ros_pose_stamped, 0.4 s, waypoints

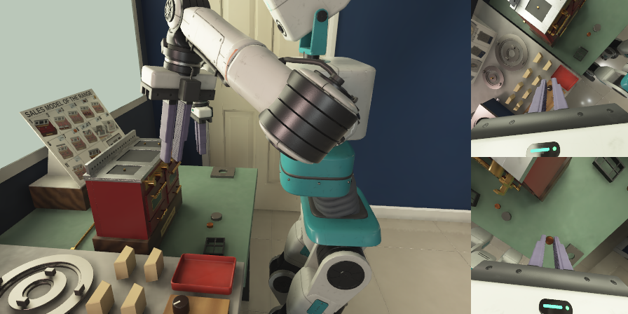R 421 -177 180, 0 0 -100, 51 -86 0, 20. L 363 319 362, 20 0 -98, -69 -71 -14, 14. Base. Camera 169 871 592, 11 -92 -38, -99 -12 -1
right_pose: {position: {x: 0.4209, y: -0.1766, z: 0.1796}, orientation: {x: -0.965, y: -0.262, z: -0.002, w: 0.001}}
right_gripper: {position: 0.0197}
left_pose: {position: {x: 0.3633, y: 0.3191, z: 0.3625}, orientation: {x: -0.919, y: 0.380, z: -0.094, w: 0.039}}
left_gripper: {position: 0.0140}
base: {forward: 0.0000, left: 0.0000, turn_left: 0.000}

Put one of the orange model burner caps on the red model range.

right_pose: {position: {x: 0.4668, y: -0.1131, z: 0.3159}, orientation: {x: -0.965, y: -0.262, z: 0.000, w: 0.000}}
right_gripper: {position: 0.0002}
left_pose: {position: {x: 0.3635, y: 0.3194, z: 0.3624}, orientation: {x: -0.919, y: 0.380, z: -0.094, w: 0.039}}
base: {forward: -0.0001, left: 0.0000, turn_left: 0.000}
